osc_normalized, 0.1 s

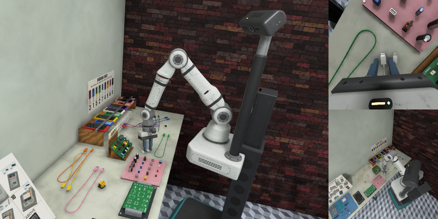R 411 195 814, -17 10 -98, 49 87 0, 28. Base. Camera -156 1207 1549, 40 -84 -37, -87 -47 12

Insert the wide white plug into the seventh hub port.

[0.003, 0.002, 0.000, 0.001, 0.003, 0.000, 1.00, 0.000, 0.000, 0.000]
